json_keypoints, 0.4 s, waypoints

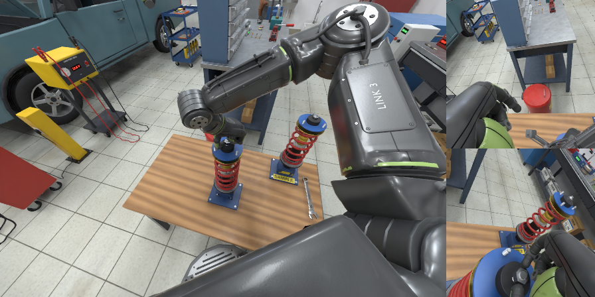R 416 -158 1031, 0 0 -100, 29 -96 0, 13, tips 18 27 106, 17 67 108, 7 43 69, -10 41 60, -22 40 54. L 405 -35 1403, -8 -36 -93, -98 20 0, 44, tips 15 -6 124, 15 -87 126, 6 -43 74, -10 -40 66, -22 -39 60. Base. Camera 96 -26 1423, 60 -22 -77, -34 -94 0
{"right": {"points": [415.5, -157.7, 1151.1, 410.8, -141.9, 1031.1, 420.5, -173.9, 1031.2], "thumb": [17.8, 26.9, 105.8], "index": [17.1, 67.5, 108.3], "middle": [6.7, 43.2, 68.8], "ring": [-9.9, 41.2, 59.6], "little": [-21.9, 40.4, 53.9]}, "left": {"points": [414.3, 9.1, 1514.0, 373.2, -28.1, 1402.8, 436.2, -41.1, 1402.5], "thumb": [15.1, -6.0, 124.5], "index": [14.8, -87.3, 125.5], "middle": [6.2, -43.3, 73.9], "ring": [-10.1, -40.4, 65.8], "little": [-21.6, -39.0, 59.5]}, "base": [0.0, 0.0, 0.000]}

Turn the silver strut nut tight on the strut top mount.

{"right": {"points": [416.9, -158.8, 1150.9, 404.7, -147.4, 1030.9, 428.9, -170.5, 1030.9], "thumb": [17.7, 27.0, 105.8], "index": [17.1, 67.5, 107.3], "middle": [5.7, 43.2, 73.8], "ring": [-9.9, 40.6, 64.9], "little": [-21.5, 39.8, 57.6]}, "left": {"points": [414.6, 9.6, 1513.9, 373.5, -27.5, 1402.7, 436.8, -40.6, 1402.4], "thumb": [14.4, -5.9, 124.5], "middle": [6.2, -43.0, 73.8], "ring": [-10.1, -40.3, 64.9], "little": [-21.4, -38.9, 59.6]}, "base": [0.0, -0.1, 0.000]}
